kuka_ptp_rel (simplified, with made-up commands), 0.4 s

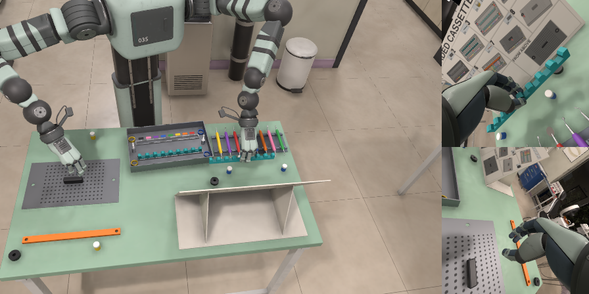R joints 151 102 29 120 57 10 -91, 411 -368 135, 0 2 -100, 94 34 1, 23, tips 13 21 105, 20 57 105, 5 57 105, -8 34 55. L joints 109 31 41 101 23 19 -44, 557 146 94, 2 -1 -100, -95 32 -2, 8, tips 13 -30 104, 20 -50 105, 5 -50 105, -8 -34 49. Torso joints 835. Base. Camera 1139 -371 1048, -52 38 -77, 47 87 11

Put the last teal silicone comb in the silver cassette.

R: PTP_REL {A1 0.00, A2 -0.06, A3 -0.14, A4 -0.10, A5 -0.15, A6 -0.03, A7 -0.06}
R: GRIP(23.8)
L: PTP_REL {A1 0.09, A2 -6.44, A3 4.43, A4 15.48, A5 10.97, A6 15.03, A7 17.60}
L: GRIP(0.0)
L: SET_ring({ring_x 0.0, ring_y -1.0, ring_z -0.9})
